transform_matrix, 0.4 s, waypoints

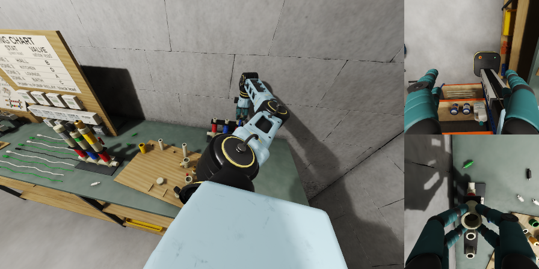R 29 -782 193, 0 0 -100, -13 99 0, 10, tips 19 -13 131, 19 14 131, -19 12 130, -19 -13 130. L 291 259 396, 0 0 -100, 0 -100 0, 112, tips 19 66 131, 19 -66 131, -19 -66 131, -19 66 131. Base. Head -74 43. Camera 73 -82 664, 20 -71 -68, -96 -27 0
right matrix: -0.991 -0.130 -0.003 0.029 -0.130 0.991 0.003 -0.782 0.002 0.004 -1.000 0.193; gripper: 0.010; thumb: 0.019 -0.013 0.131; index: 0.019 0.014 0.131; middle: -0.019 0.012 0.130; ring: -0.019 -0.013 0.130
left matrix: 1.000 0.001 -0.002 0.291 0.001 -1.000 0.001 0.259 -0.002 -0.001 -1.000 0.396; gripper: 0.112; thumb: 0.019 0.066 0.131; index: 0.019 -0.066 0.131; middle: -0.019 -0.066 0.131; ring: -0.019 0.066 0.131
base: 0.000 0.000 0.000
head: -1.300 0.747

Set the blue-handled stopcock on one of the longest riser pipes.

right matrix: -0.992 -0.130 -0.004 0.029 -0.130 0.992 0.004 -0.781 0.003 0.004 -1.000 0.191; gripper: 0.013; thumb: 0.019 -0.015 0.131; index: 0.019 0.016 0.131; middle: -0.019 0.014 0.130; ring: -0.019 -0.015 0.130
left matrix: 1.000 0.001 -0.002 0.291 0.001 -1.000 0.000 0.259 -0.002 0.000 -1.000 0.396
head: -1.297 0.747
